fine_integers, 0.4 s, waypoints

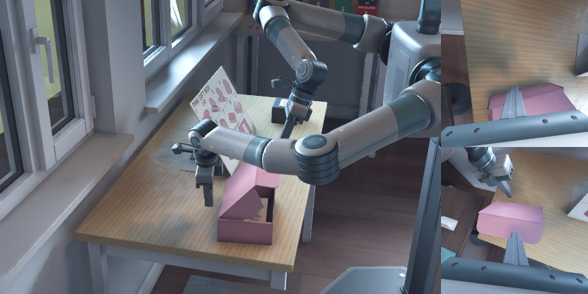R 494 119 226, 34 12 -93, -9 -98 -16, 0. L 700 169 87, -4 -25 -97, -14 -96 25, 0. Base. Camera 710 1653 1000, -3 -90 -44, -100 3 0
49415,11896,22565,-29497,1698,-5137,0,69984,16901,8748,28822,-2073,-356,0,0,0,0

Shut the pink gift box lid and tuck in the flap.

49432,12496,22365,-29413,1682,-5267,0,68443,11741,6748,28778,-2121,-324,0,-34,24,0
